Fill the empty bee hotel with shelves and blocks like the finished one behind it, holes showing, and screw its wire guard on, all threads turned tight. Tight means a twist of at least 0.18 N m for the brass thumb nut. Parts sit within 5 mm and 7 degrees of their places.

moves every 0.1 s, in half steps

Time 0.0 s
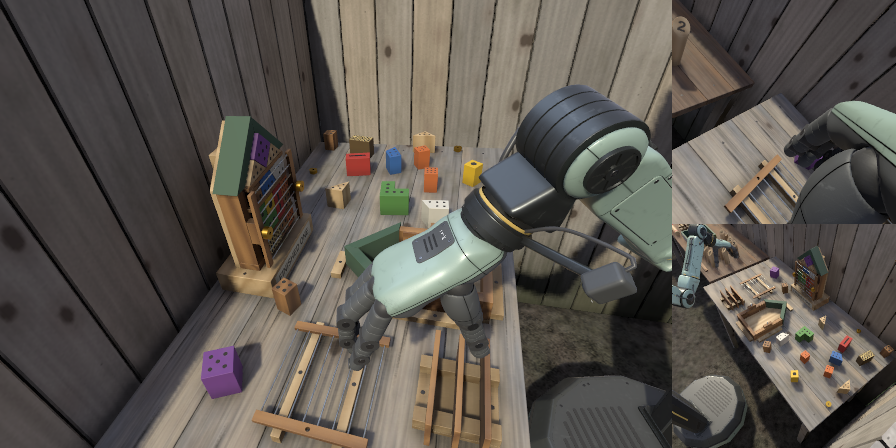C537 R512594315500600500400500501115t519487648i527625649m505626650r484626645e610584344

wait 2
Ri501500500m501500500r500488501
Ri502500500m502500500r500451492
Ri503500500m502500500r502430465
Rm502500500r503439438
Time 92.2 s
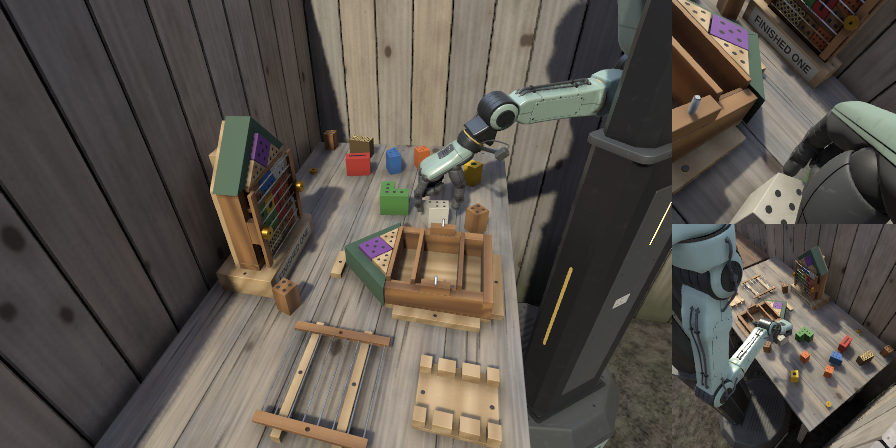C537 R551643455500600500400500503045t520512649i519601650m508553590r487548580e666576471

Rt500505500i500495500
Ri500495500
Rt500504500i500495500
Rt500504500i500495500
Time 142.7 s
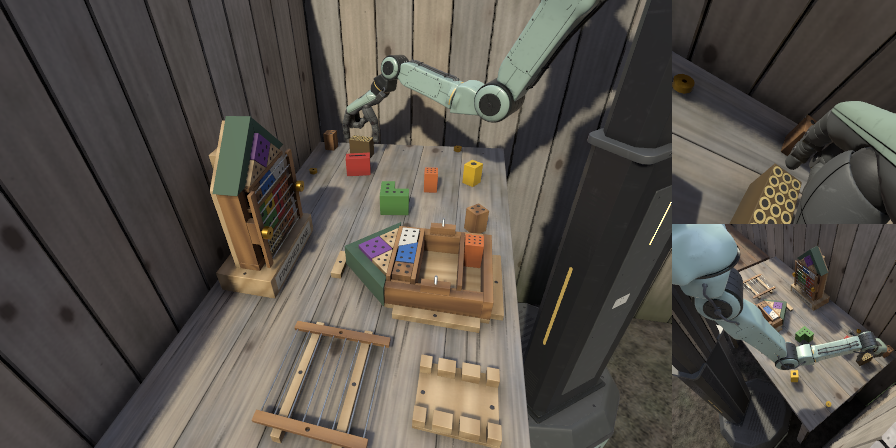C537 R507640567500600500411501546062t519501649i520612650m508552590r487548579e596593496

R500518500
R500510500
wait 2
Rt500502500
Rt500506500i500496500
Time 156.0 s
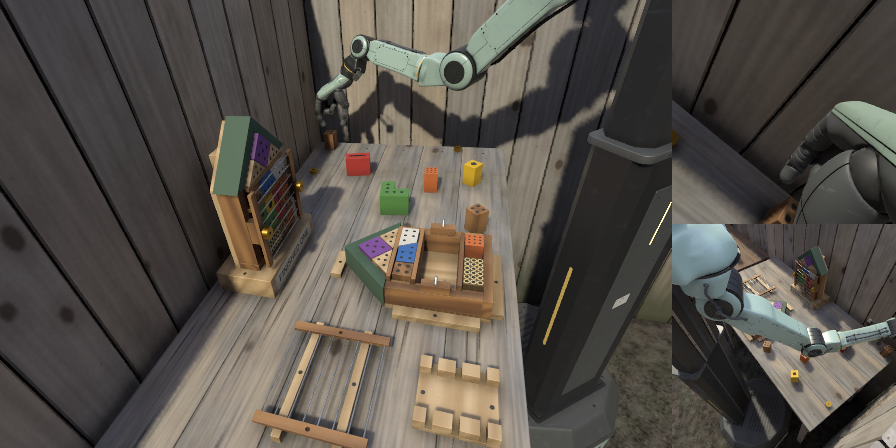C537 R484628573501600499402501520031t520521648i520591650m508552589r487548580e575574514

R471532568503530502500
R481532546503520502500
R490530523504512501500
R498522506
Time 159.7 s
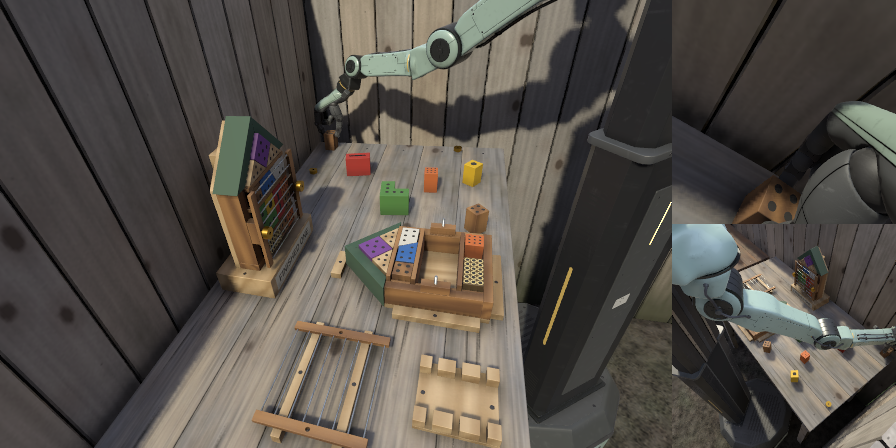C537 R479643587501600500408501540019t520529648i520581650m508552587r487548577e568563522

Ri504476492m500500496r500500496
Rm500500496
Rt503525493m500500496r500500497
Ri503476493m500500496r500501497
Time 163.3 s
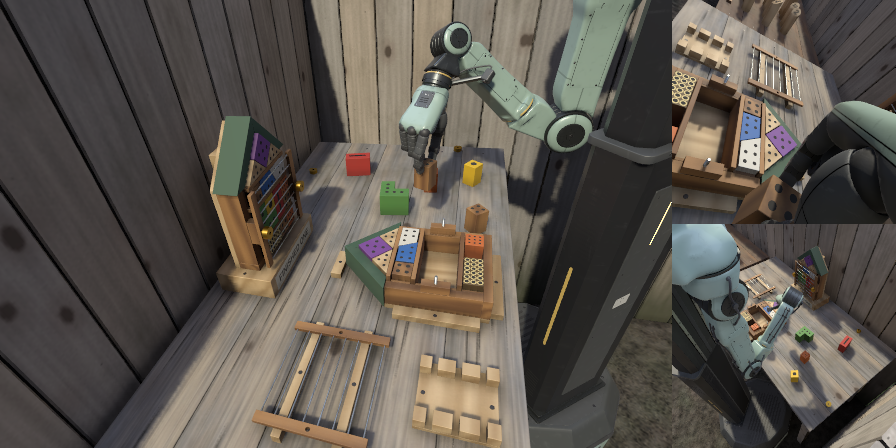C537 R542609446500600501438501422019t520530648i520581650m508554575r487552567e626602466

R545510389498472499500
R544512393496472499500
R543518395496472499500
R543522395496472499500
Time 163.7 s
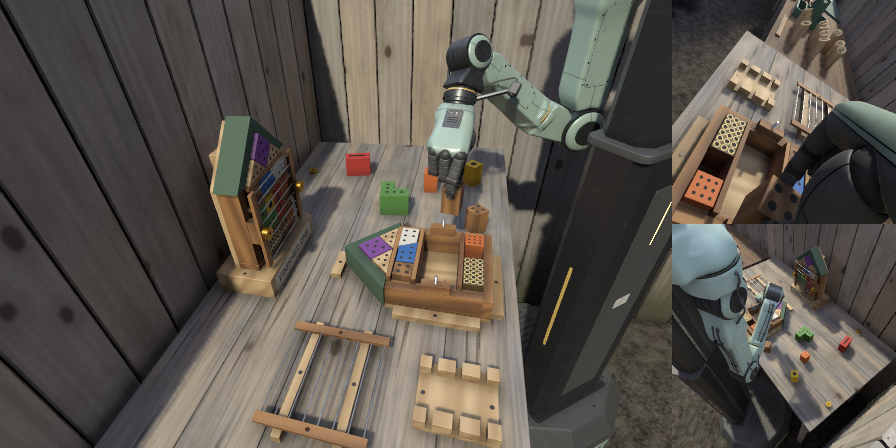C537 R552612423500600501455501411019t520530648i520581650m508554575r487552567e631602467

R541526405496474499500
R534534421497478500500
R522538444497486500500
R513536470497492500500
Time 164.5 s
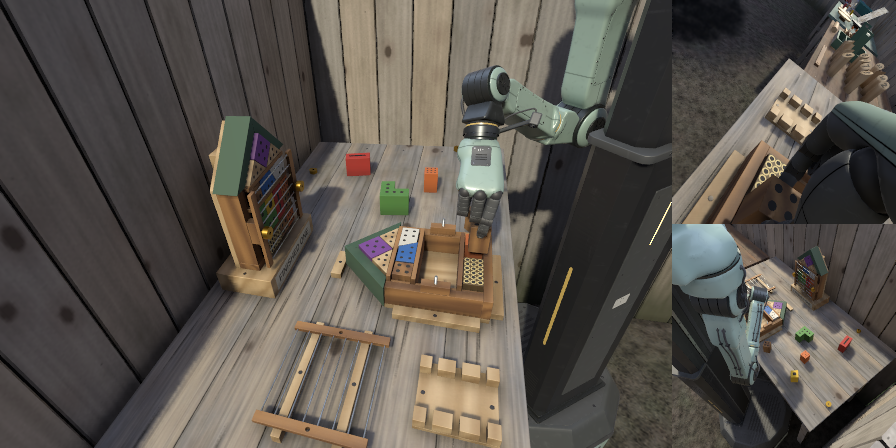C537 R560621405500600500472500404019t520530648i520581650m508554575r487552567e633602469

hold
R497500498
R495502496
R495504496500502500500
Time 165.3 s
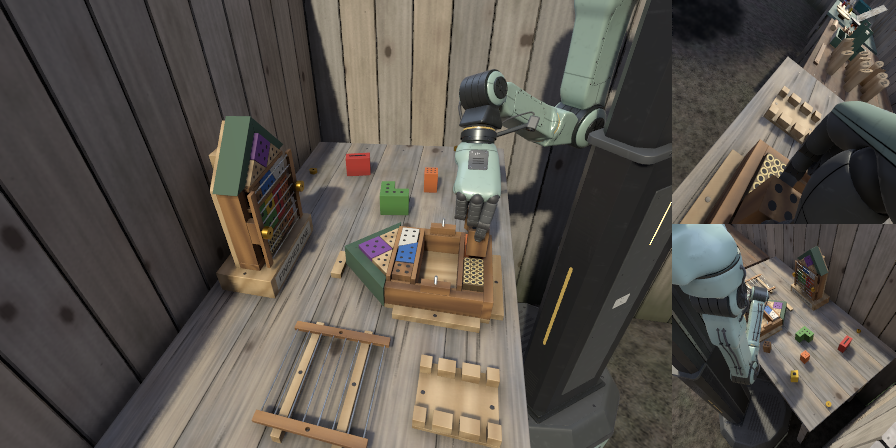C537 R559623404501600500471500404019t520530648i520581650m508554575r487552567e633602469

R500510500
R497510500
R496510502
R496510502
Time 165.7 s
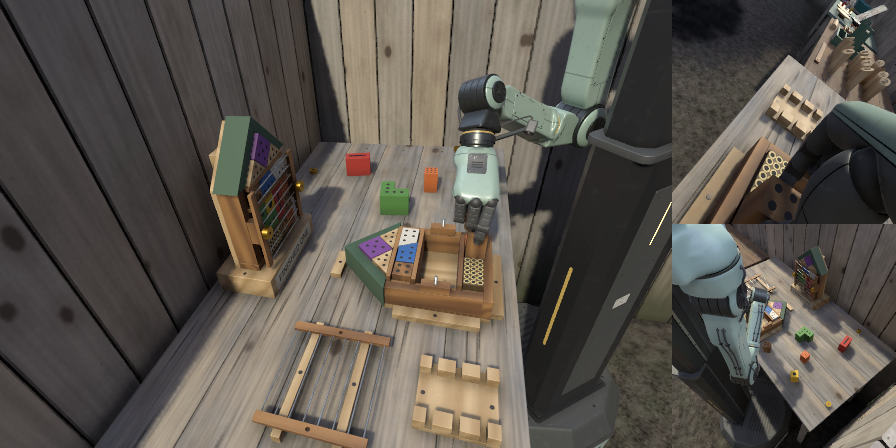C537 R559625404501600500471500404019t520530648i520581650m508554575r487552567e633602469

R499510502
R500510500
R500510500
R500510500
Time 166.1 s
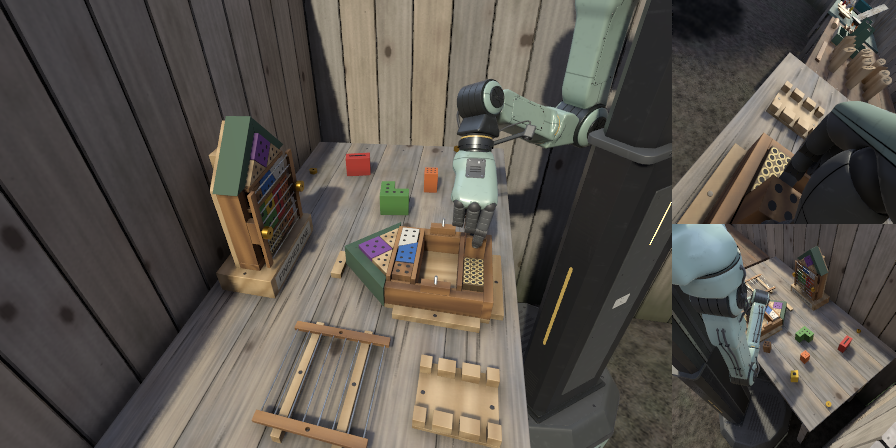C537 R559627404500600500471500404019t520530648i520581650m508554575r487552567e634602470

R500510500
R500508500
hold
hold
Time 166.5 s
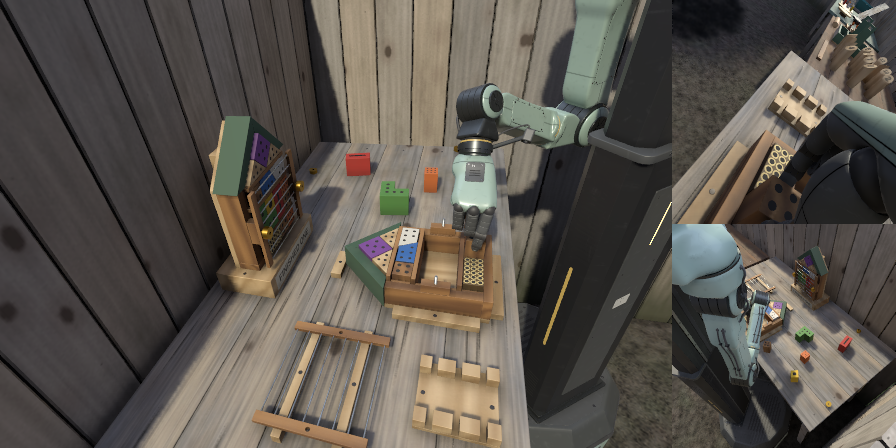C537 R559629404501600500471500404019t520530648i520581650m508554575r487552567e635602470

hold
hold
R502514501
R503526502
R504528501
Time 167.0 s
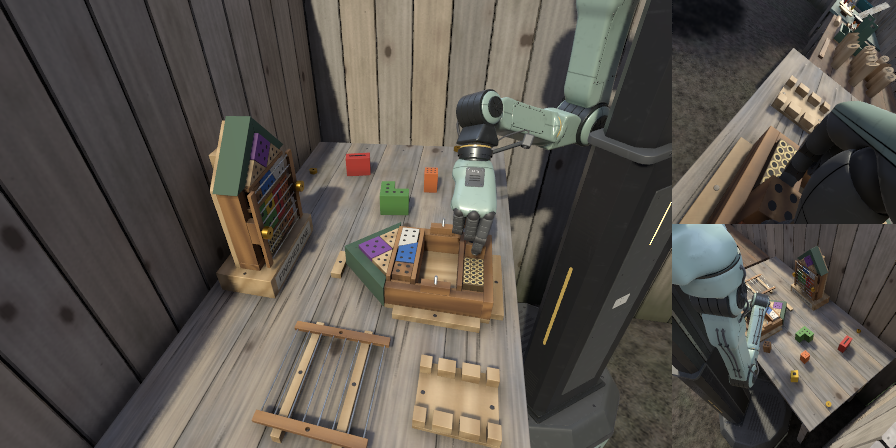C537 R559633404501600500471500404019t520530648i520581650m508554575r487552567e636602471

R503522500t503519496i503481495
R502512501t501506499i501494499
Rt500499500i500501500
hold
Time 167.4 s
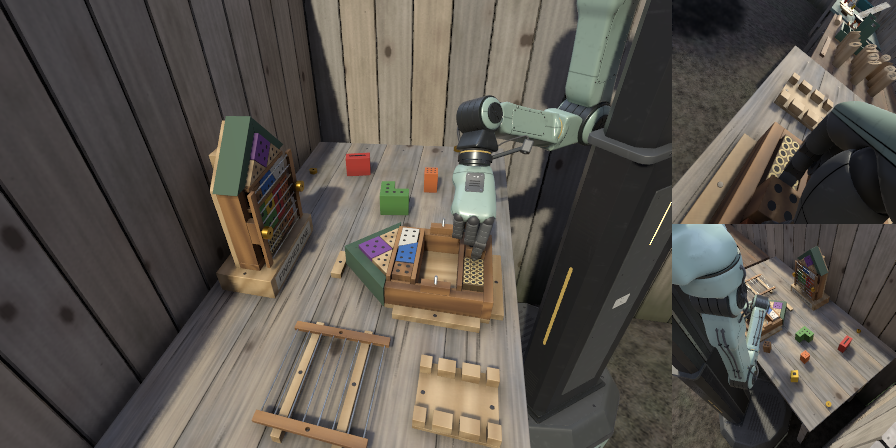C537 R559635404500600500471500404021t520528648i520583650m508554575r487552567e637601471

Rt500499500
Ri500500499
Rt500497500i500502500
Rt500495500i499506500m500499504r500498503
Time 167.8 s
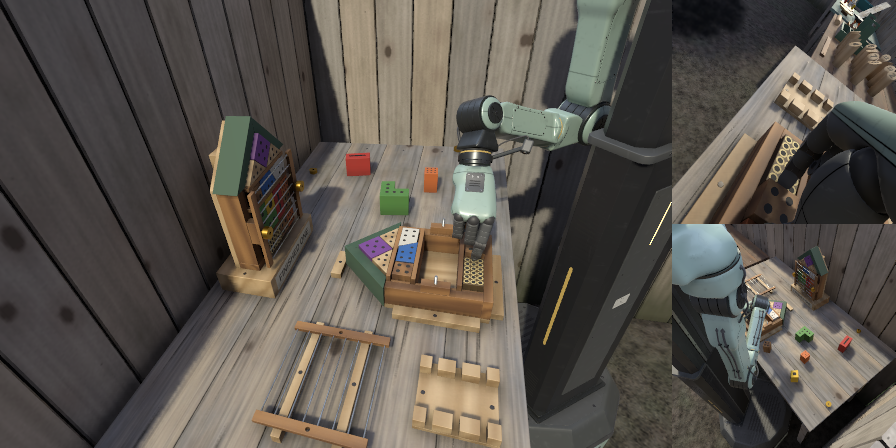C537 R559635404500600500471500404023t520527648i520584650m508554575r487552567e637601471

Rm500498508r500497507
Rt500498500i500503500m500498509r500497508
Rm500499509r500498508
Rt500501500m500500506
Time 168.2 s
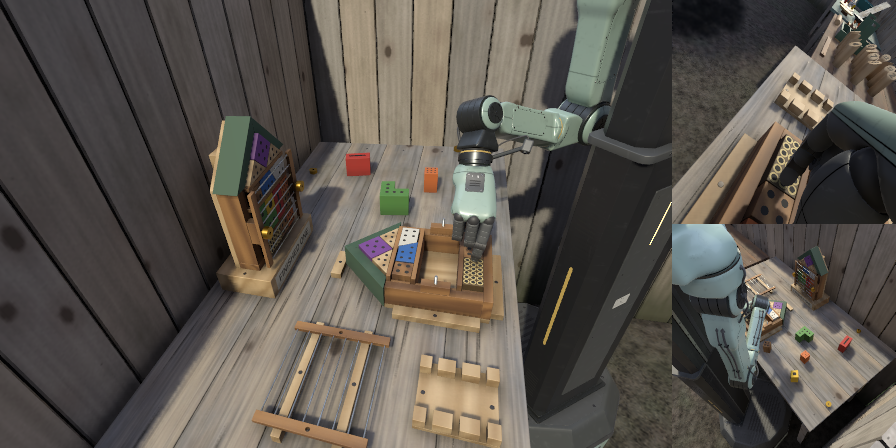C537 R559635404500600500471500404028t520523648i520589650m508552586r487548577e637601471

Rm500500503r500500504
Rm500501502
hold
R500498500
R500484500
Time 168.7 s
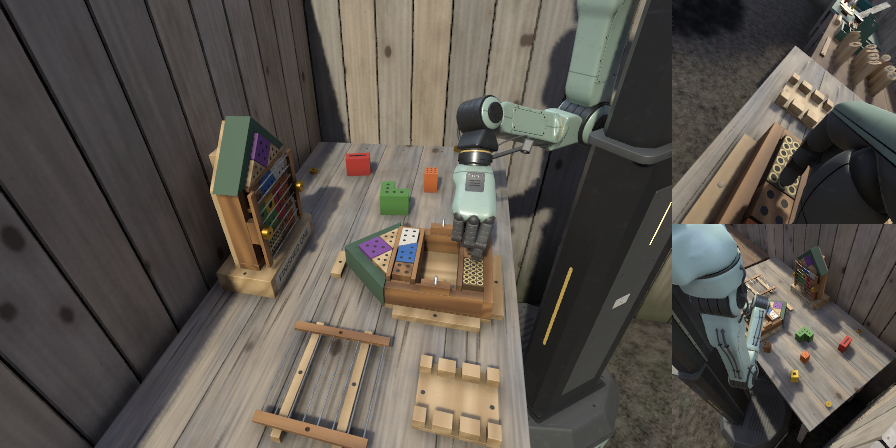C537 R559635404501600500471500404028t520524648i520589650m508553589r487549580e637601471

R499468502t500498500i500502500
R490458513500508500500t500497500i500503500
R478458526500520500500
R465466544500532500500
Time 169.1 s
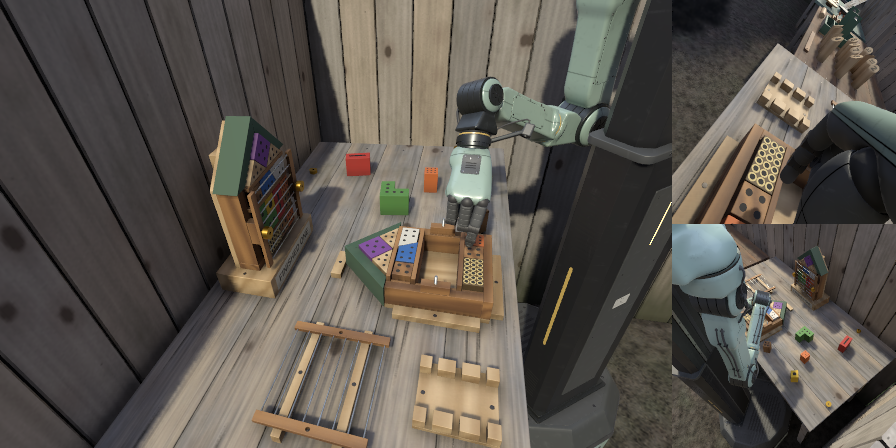C537 R556626408500600500461500408032t519521648i520592650m508553589r487549580e636602470

R455474561500544500500
R449482572500550500500
R448486576500554500500
R450490577502556501500
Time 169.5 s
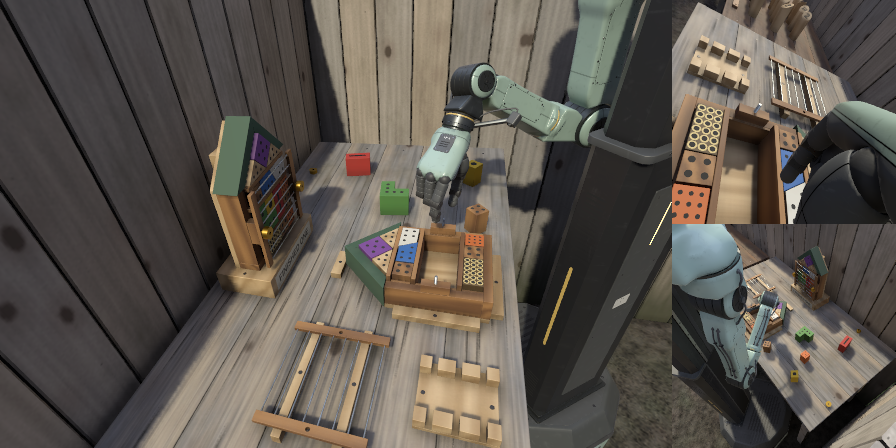C537 R545622424501600498429499429032t519521648i520592650m508553589r487549580e637602469

R449492579502556501500
R450494580502554501500
R453496580503554500500
R455498581503556500500
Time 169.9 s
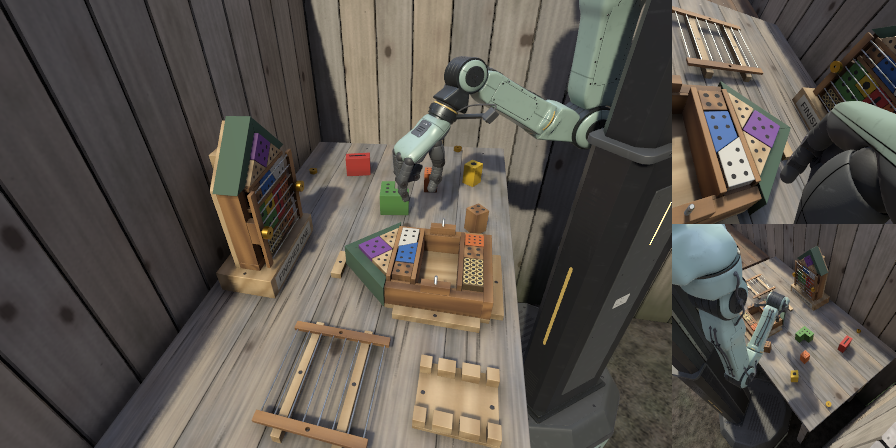C537 R535621439501600498409500459032t519521648i520592650m508553589r487549580e637602467

R456498582502556501500
R458498583502554501500
R458498583504554501500
R461500583504556501500
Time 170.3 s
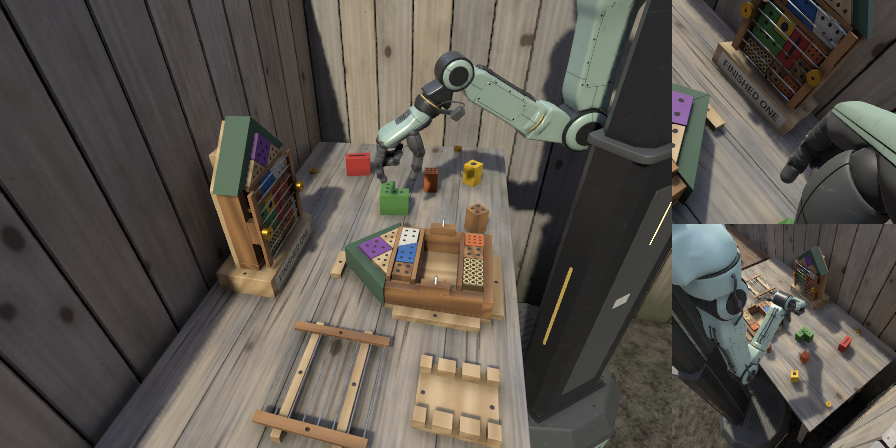C537 R524620459500600499400500505032t519521648i520592650m508553589r487549580e632602466

R462500584502556501500
R464500585502556501500
R467502588503556500500
R468504586503554500500
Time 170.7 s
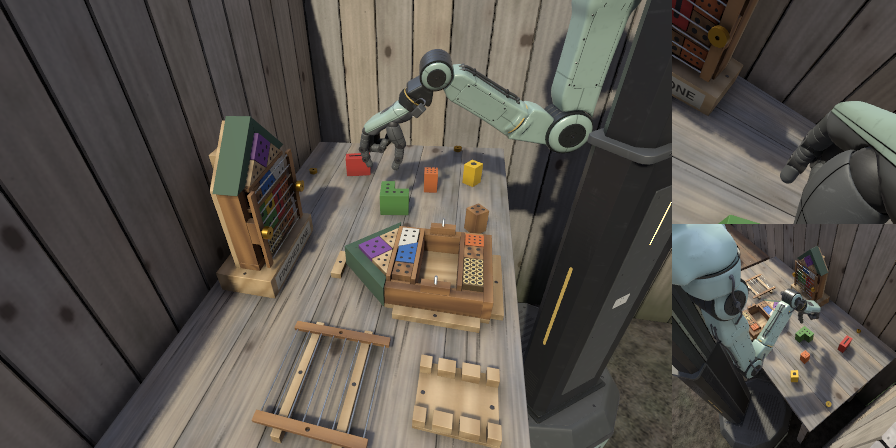C537 R517620478499600498411500546032t519521648i520592650m508553589r487549580e624602466

R470504587503554500500
R471504588503556500500
R471506588503556500500
R474508588503554500500
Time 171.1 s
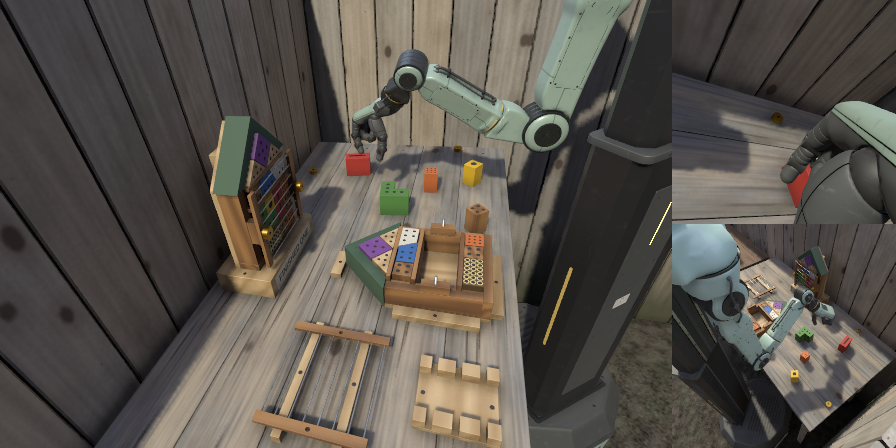C537 R510621497499600499437500578032t519521648i520592650m508553589r487549580e612601467

R477510590503554500500
R479512592501556498500
R479516592501556498500
R481522593503554500500
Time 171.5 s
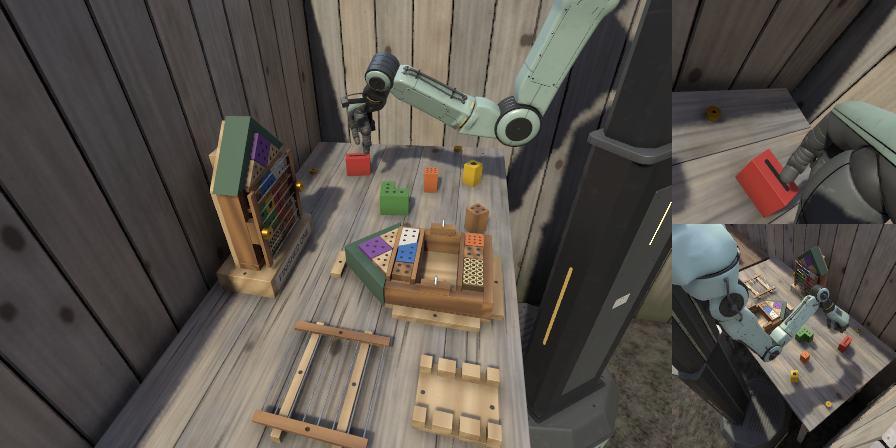C537 R505624517500600499474501597032t519521648i520592650m508553589r487549580e598598472

R483528590503552500500
R487538578502546501500
R491544563502538501500
R494544538501522498500
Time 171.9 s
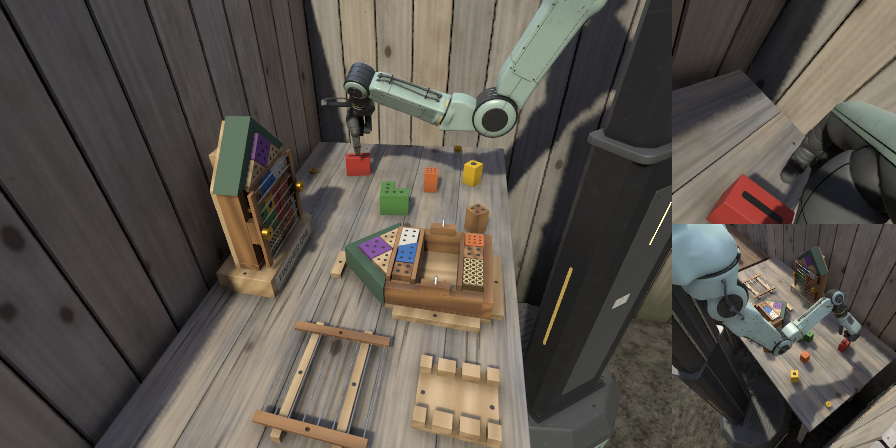C537 R503633533499600499506501600032t519521648i520592650m508553589r487549580e587594477

R496534515501510498500
R500520503
hold
hold
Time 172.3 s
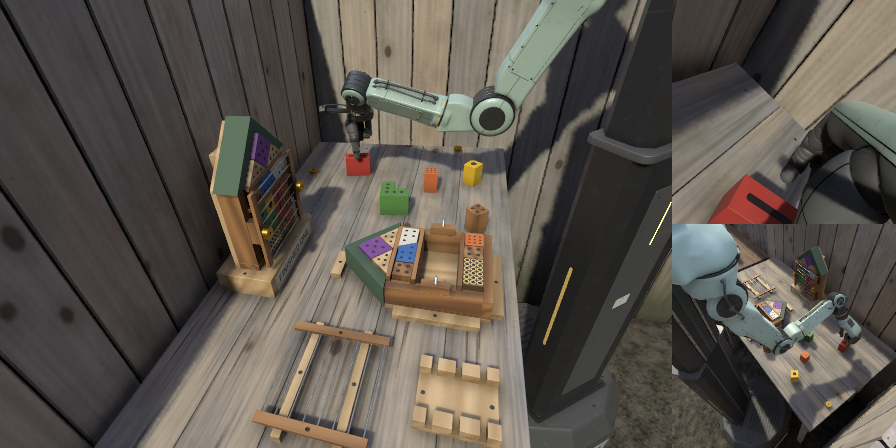C537 R503636534500600500508500600032t519521648i520592650m508553589r487549580e586593478

hold
R500508500
R500516500
R501522498
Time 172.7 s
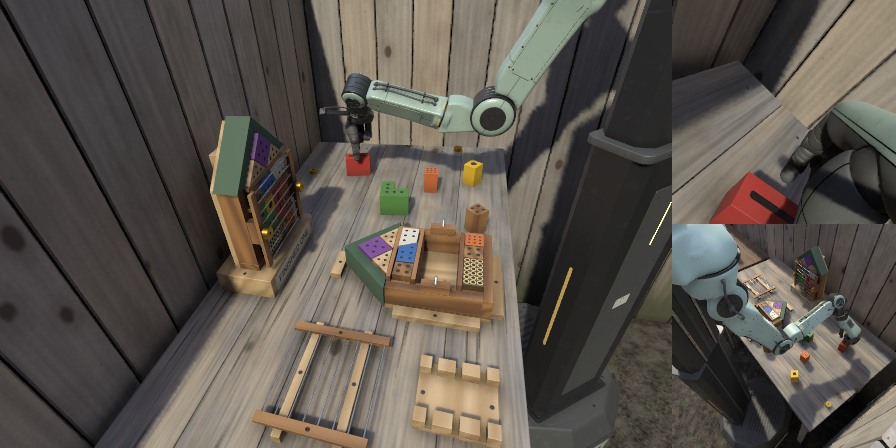C537 R503639534500600500508500600032t519521648i520592650m508553589r487549580e586593478

R501522498
R500522500
R500518500
R502510501
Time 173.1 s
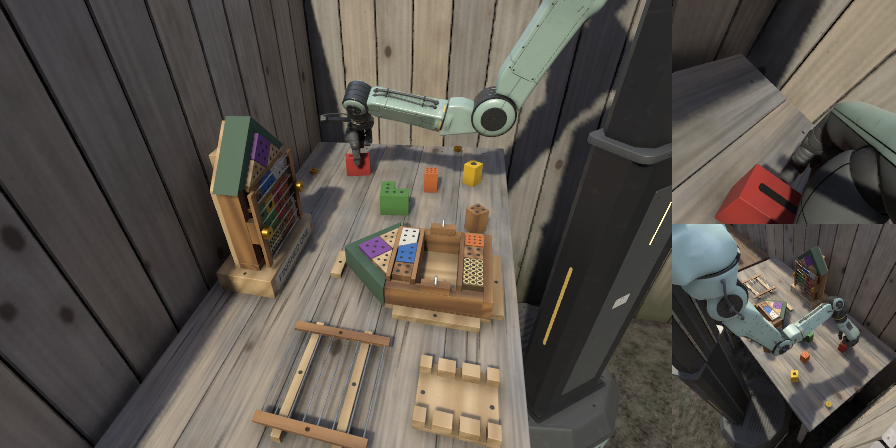C537 R503643534500600500508500600032t519521648i520592650m508553589r487549580e586594478

hold
R500500500
Rt500502500i500498500
Rt500506500i500495500
Rt500505500
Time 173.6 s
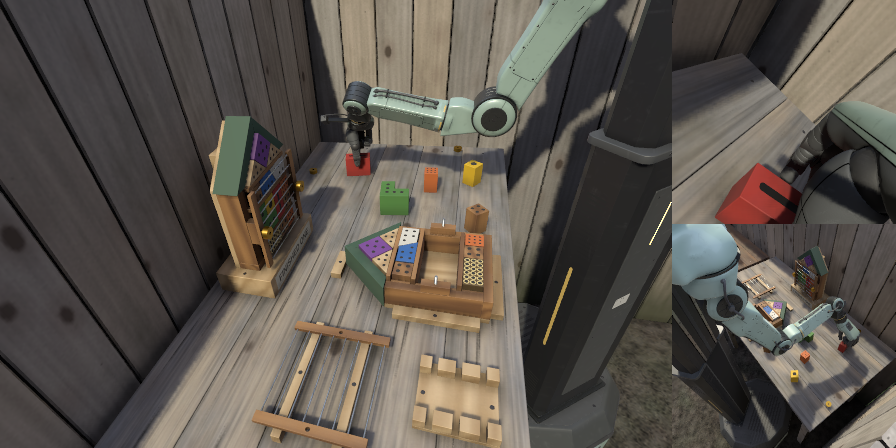C537 R503643534500600500508500600027t520524648i520589650m508553589r487549580e587594478

Rt500504500i500495500
Rt500503500i500495500
Rt500503500i500495500
Rt500503500i500495500
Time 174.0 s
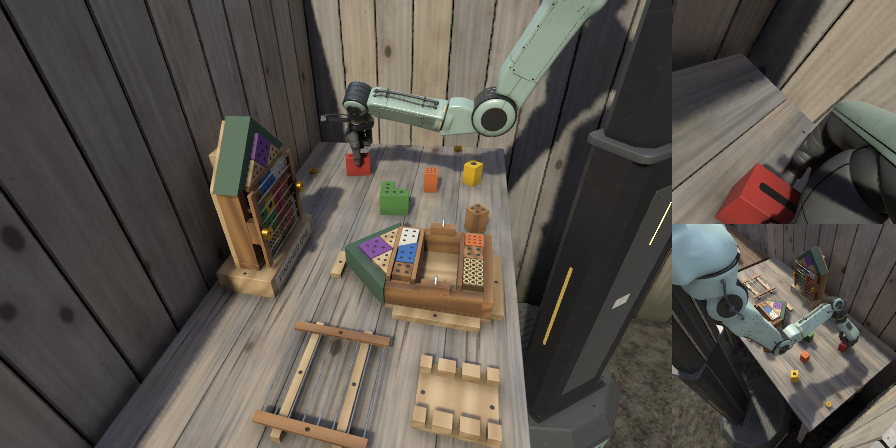C537 R503643534500600500508500600021t520528649i520584650m508553589r487549580e586594478

Rt500504500i500498500
Rt500504499i500495499
Rt501513497i502486496m500500497r500500497
Rt502522494i504477493m500500496r500500496
Rt502524493i504476492
Rt502525493i504476493m500500496r500500497
